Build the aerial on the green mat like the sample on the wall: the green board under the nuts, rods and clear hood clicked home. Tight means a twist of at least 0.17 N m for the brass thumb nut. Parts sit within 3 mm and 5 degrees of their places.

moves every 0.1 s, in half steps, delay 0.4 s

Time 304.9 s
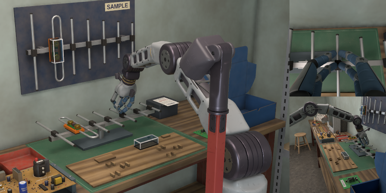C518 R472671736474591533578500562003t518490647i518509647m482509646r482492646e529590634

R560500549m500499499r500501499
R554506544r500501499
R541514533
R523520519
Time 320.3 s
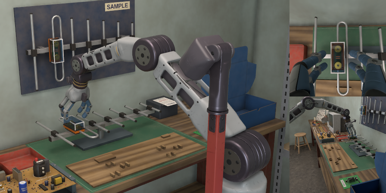C518 R428659691475593529577501564059t519463646i518538646m482537646r482463647e509577609

R579464428502502501500
R577466427502502501500
R580468426
R579472428502500501500
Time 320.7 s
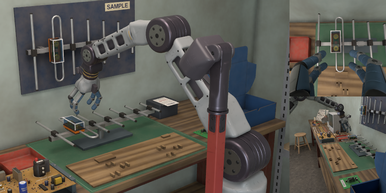C518 R440649680475592530577500564059t519463646i518538646m482537646r482463647e518563600

R573476432
R563482441
R550486455500502500500
R536490469
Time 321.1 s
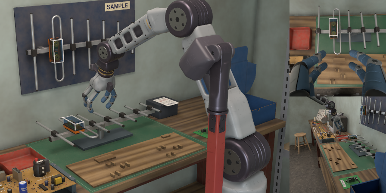C518 R458642663474591533578500563059t519463646i518538646m482537646r482463647e536546583

R517496483
hold
hold
R500500500
